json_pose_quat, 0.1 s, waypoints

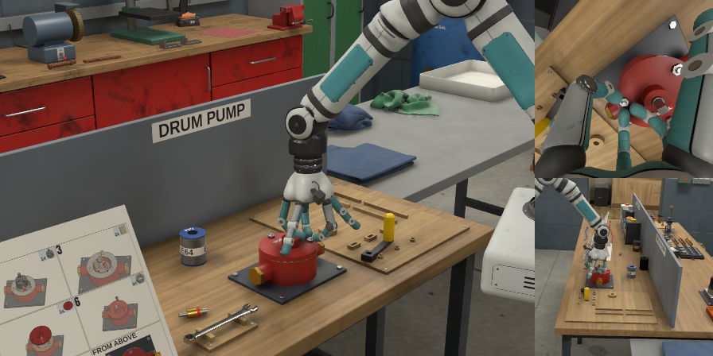R 549 0 918, -8 9 -99, 94 -33 -11, 18, tips 0 -17 133, 113 -37 129, 10 15 133, -10 14 133, -109 -35 133. Base. Camera -1 1384 1613, 40 -85 -35, -91 -42 -1
{"arm": {"position": [0.549, 0.000, 0.918], "rotation": [0.060, -0.816, -0.575, 0.007], "gripper": 0.018, "thumb": [0.000, -0.017, 0.133], "index": [0.113, -0.037, 0.129], "middle": [0.010, 0.015, 0.133], "ring": [-0.010, 0.014, 0.133], "little": [-0.109, -0.035, 0.133]}, "base": [0.000, 0.000, 0.000]}

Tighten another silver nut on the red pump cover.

{"arm": {"position": [0.549, 0.001, 0.916], "rotation": [0.060, -0.817, -0.574, 0.007], "gripper": 0.011, "thumb": [0.000, -0.013, 0.133], "middle": [0.007, 0.010, 0.133], "ring": [-0.007, 0.010, 0.133], "little": [-0.113, -0.037, 0.129]}}
